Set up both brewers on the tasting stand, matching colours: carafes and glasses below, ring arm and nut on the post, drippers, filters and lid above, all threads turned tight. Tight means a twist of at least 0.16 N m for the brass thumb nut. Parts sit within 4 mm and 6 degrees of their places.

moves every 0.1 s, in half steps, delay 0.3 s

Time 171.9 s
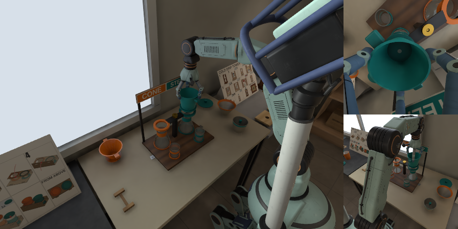C540 R520647463499600500411500546097t500439647i548526647m453526646e584575404

R502508500
R500504500
hold
hold
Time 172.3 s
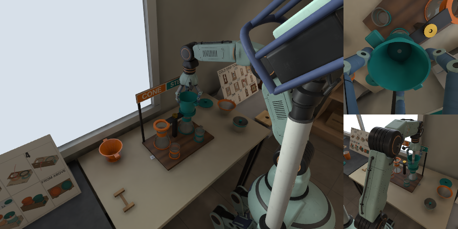C540 R520652463499600500411499546097t500439647i548526647m453526646e583575405

Rt500509500i488491499m511493499
Rt500503500i496497500m504497500
Rt500499500i501501500m499501500
Rt500497500i503502500m497502500
Rt500495500i504502500m496503500
R500498500t500488500i512507500m487508500
R500484500t500491500i510507500m489507500
R498468496500498500500t500498500i506505500m493505500
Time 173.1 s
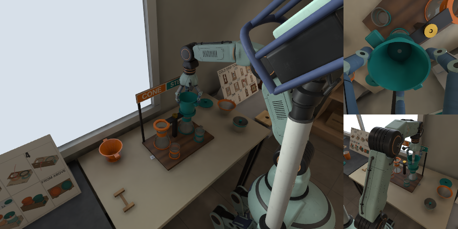C540 R520653463499600500411499546101t500437647i550527647m451527646e583575405

R496460479500494500500t500504500
R490456459500488500500
R481464436500478500500
R471476416500468500500
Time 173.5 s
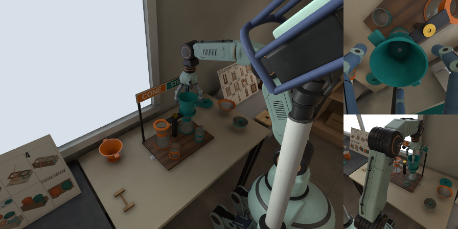C540 R520649463499600500411499546124t500427647i560534647m440534647e583575404

R463494412500462500500
R461510413498460500500
R461530415498460500500
R463542417500462500500
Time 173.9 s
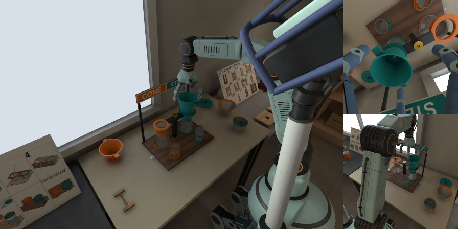C540 R516642450499600500405499531122t500431647i560534647m440534647e586572398

R466548424500466500500
R470550428498470500500
R478540447498478500500
R486526466500484500500
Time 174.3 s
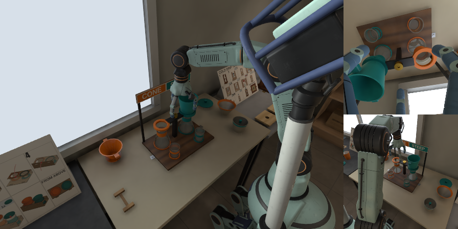C540 R508647431500600501400500502122t500431647i560534647m440534647e585570393

R494514483
R498504496498498502500
R500500500
hold
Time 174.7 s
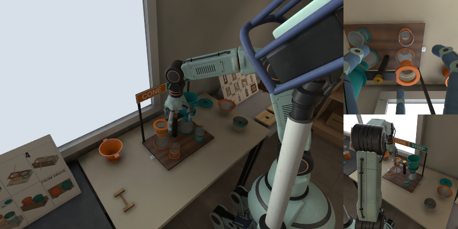C540 R503656419500600501401500484122t500431647i560534647m440534647e582571391

hold
R500492500e500494500
R500480500e500482498
R500468502e500468498
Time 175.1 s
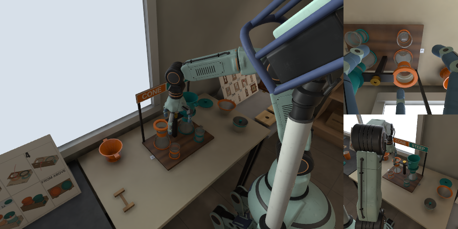C540 R503656418499600500402499483122t500431647i560534647m440534647e582571391

R500456502e500460498
R498448502e500458498
R498448500e500458498
R500454500502500500500e500458498
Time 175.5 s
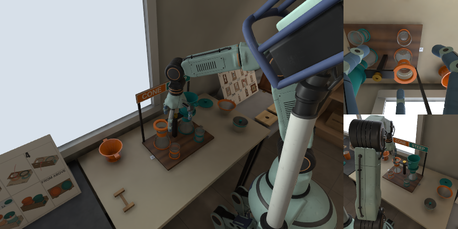C540 R503651418499600500402499483122t500431647i560534647m440534647e582567391

R500460500e500458498
R500458500e498458500
R500458502e498456500
R500460502e498456500
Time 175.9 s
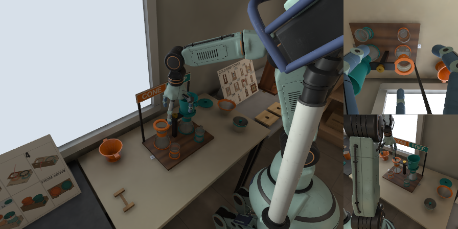C540 R503640419499600501402499483122t500431647i560534647m440534647e583558391

R498460500e498454500
R498460500e498452500
R500458502e498450500
R500460502e498450500
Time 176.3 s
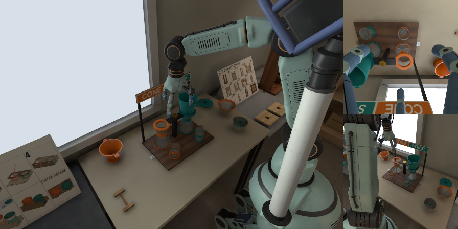C540 R503631419499600501402499483122t500431647i560534647m440534647e582549390

R500468500e496450500
R500480498e492452501
R502492496498500500500e494470501
R502502498
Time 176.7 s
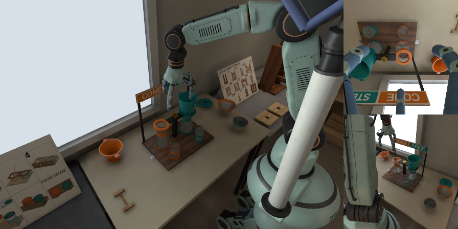C540 R502622419499600501402499483122t500431647i560534647m440534647e582538390

hold
hold
hold
hold
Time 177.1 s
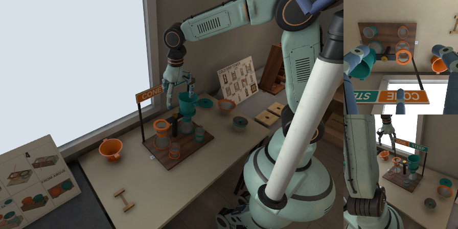C540 R503621419500600499402500483122t500431647i560534647m440534647e581531391

B501503500
B504509500
B507517501
B510524501
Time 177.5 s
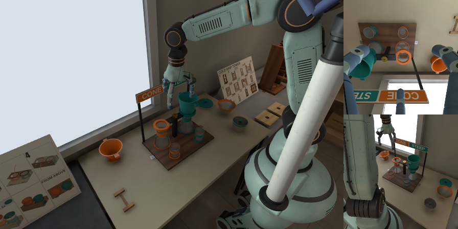C540 R503620418499600500402499483122t500431647i560534647m440534647e581532390

R492502499500500498500 B511529501
B512531501
B513531501
B512529501
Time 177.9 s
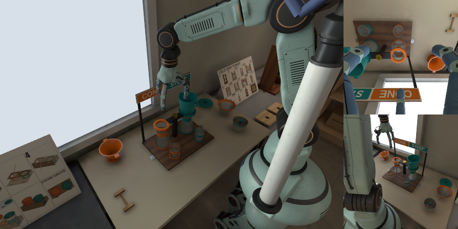C540 R494620416499600500402499482122t500431647i560534647m440534647e574532388

B510525501
B507518501
B504511500
hold
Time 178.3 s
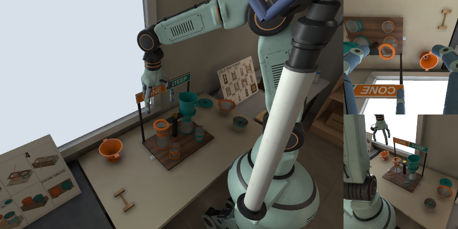C540 R480621411500600500402500482122t500431647i560534647m440534647e560532384

hold
R490512501500496500500t500497500i503502500m498502500 B500500500
R472528501500490500500t500493500i506504500m494504500
R447550502500484500500
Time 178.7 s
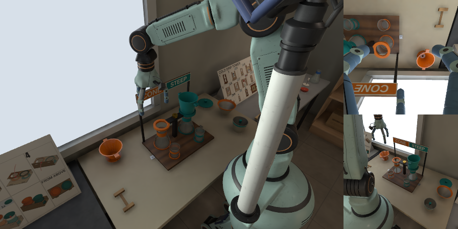C540 R476620409500600500402500482122t500431647i560534647m440534647e554532382

R431568503500478500500
R423576504500474500500
R419580503500472502500
R417584503500472502500
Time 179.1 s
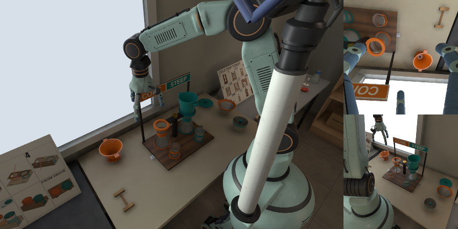C540 R468628409500600500404500473135t500425647i565538647m434538647e548535384

R417582503502472502500
R419582503502472502500
R419584503500472502500
R419586505500472502500
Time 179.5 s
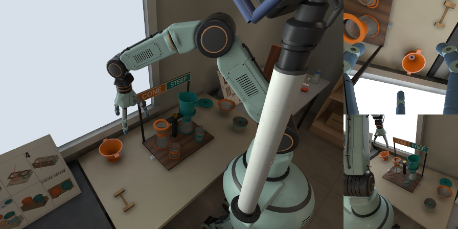C540 R451646410501600499411500454136t500424647i566538647m434538647e529547388

R423588504500474502500
R431590503502476502500
R441588502502478502500
R460572502500486502500
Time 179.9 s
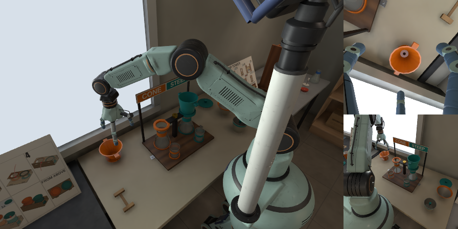C540 R433664411501600499423500436136t500424647i566538647m434538647e512566391

R478550502500494502500
R492524503
R498508502
hold
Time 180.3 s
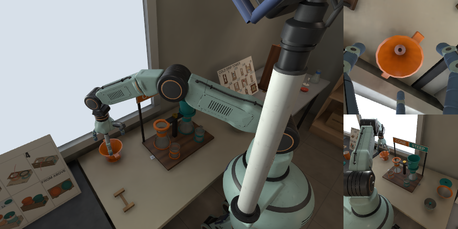C540 R422681411501600500432500427136t500424647i566538647m434538647e501587392

hold
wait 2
R498522500
R498544502
R498546502
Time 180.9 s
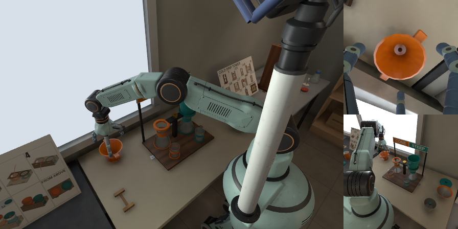C540 R422683411500600500432500427136t500424647i566538647m434538647e500590392

R500536502
R500524500
R500514500
R500506500
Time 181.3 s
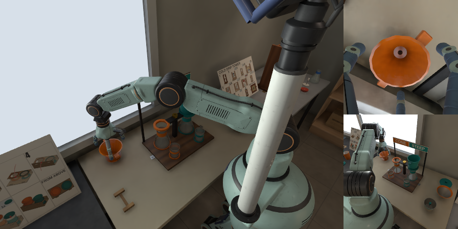C540 R421690411500600500432500427136t500424647i566538647m434538647e499595392

hold
hold
hold
Rt500513500i491494500m510494500
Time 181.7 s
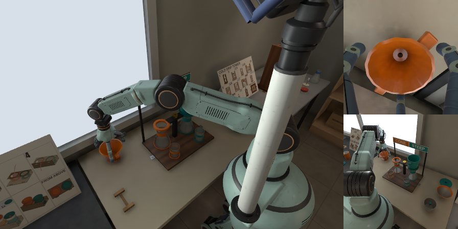C540 R421694411500600500432500427136t500424647i566538647m434538647e499597392

hold
Ri491495500m510494500
Rt500505500i491495500m510494500
Rt500503500i491495500m510494500
Rt500504500i491495500m509495500
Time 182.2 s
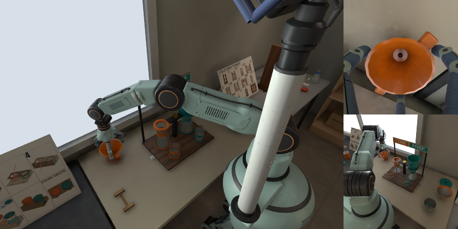C540 R421694411500600500432500427116t500435647i558533647m442533647e499597392

Rt500495500i501500500m501500500
Rt500500501i495497500m506496500
Rt500507501i488493500m513492500
Rt500513501i482490499m518489499
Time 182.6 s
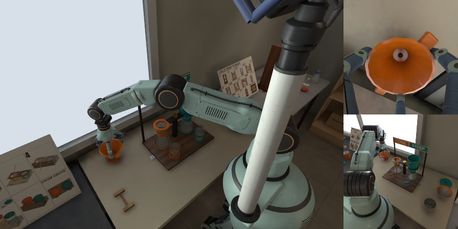C540 R421694411500600500432500427103t500438647i551529647m450529647e499597392

R502492500
R506474499m517491499
R518450500
R540428498500498502500
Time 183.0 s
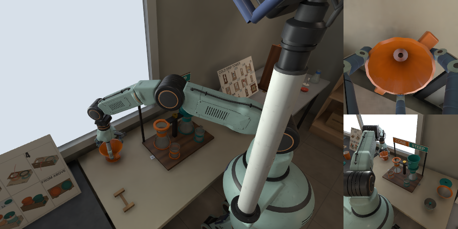C540 R421694411500600500432500427101t500437647i549528647m452527647e499597392

R564418499500496500500
R583418497500494500500
R593424498500494498500
R597428498500494498500
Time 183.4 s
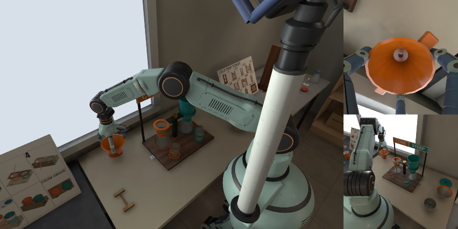C540 R428683411499600500433499426101t500437647i549528647m452528647e502585392

R599430501500494498500
R602432503498494498500
R602434509498494498500
R601436517
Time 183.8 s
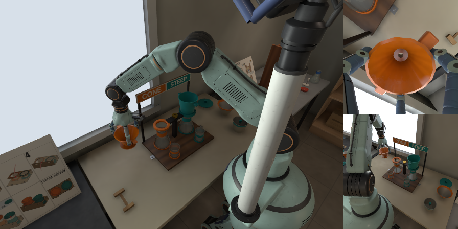C540 R448667411499600500436500423101t500437647i549528647m452528647e517561391

R595442532500500498500
R587454552500506498500
R573470566500508498500
R554486574500510498500
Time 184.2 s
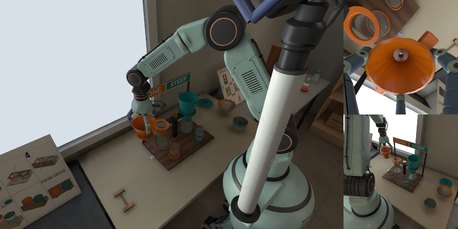C540 R470653414499600500439499421101t500437647i549528647m452528647e536543389

R533502566500510498500
R515516548500508498500
R505518529
hold
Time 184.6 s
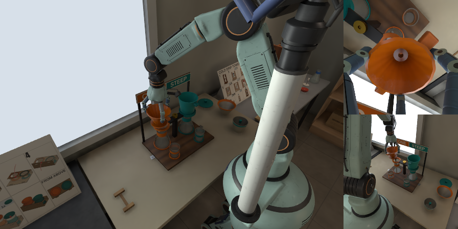C540 R484648428499600500434499425101t500437647i549528647m452528647e547537392

hold
hold
R502516502502500498500
R503532506502498498500
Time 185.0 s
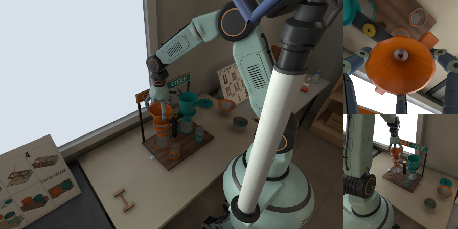C540 R485651433500600500432500427101t500437647i549528647m452528647e546539395

R502534504
R500522502500498498500
R502514500
R502508500
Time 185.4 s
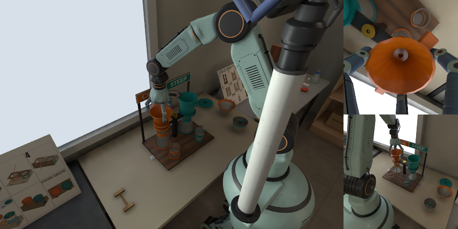C540 R485655434501600501432501426101t500437647i549528647m452528647e544540396

hold
hold
R500500498
R500500496
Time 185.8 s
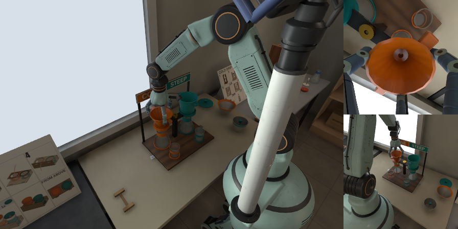C540 R486658434501600501433502426100t500437647i549528647m452528647e542542398

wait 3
R498500500t500505500i492495500m508495500
Rt500499500i500500501m500500501
Rt500498500i502501500m498501500
Rt500496500i503502500m497502500
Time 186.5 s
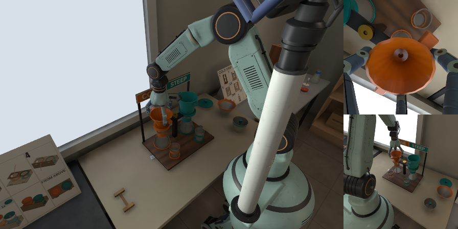C540 R486658434501600501433502426101t500437647i549528647m452528647e542542397

Rt500491500i509506500m490506500
R500498500t500480499i521513499m479513499
R500482500t500488499i517510499m483510499
R504462498500498500500t500494499i509505499m490506499
R519446496500488500500t500501500
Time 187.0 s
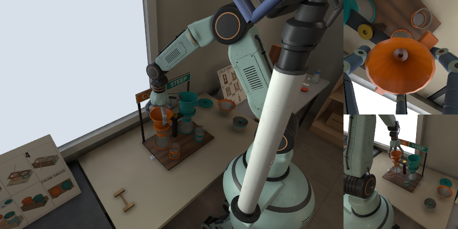C540 R485658433502600501433502426111t500432647i554531647m447530647e542542397

R536440500500478500500t500501500
R561444517500478500500
R579454535500482500500
R590468556
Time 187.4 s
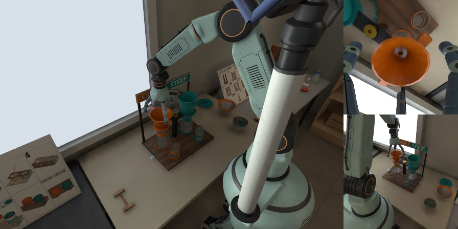C540 R487651433501600501436502423142t500419646i569540647m430540646e546539395

R595480571498500500500
R596488577498506500500
R596494579500510498500
R596498579502514498500
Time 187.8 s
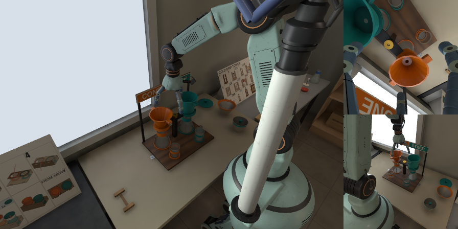C540 R503641440500600501446501416142t500420646i569540647m430540646e559533392

R596502579502516498500
R596506579500516498500
R596514577500516498500
R595532573502512498500
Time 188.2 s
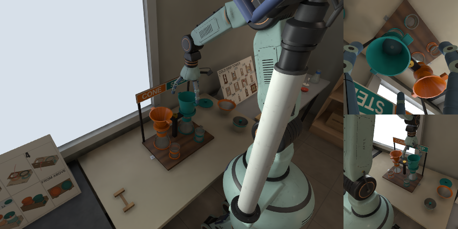C540 R523639457500600500441500420142t500420646i569540647m430540647e565532396

R593548568502508498500
R592562562
R590572558500500500500
R586576556500496500500
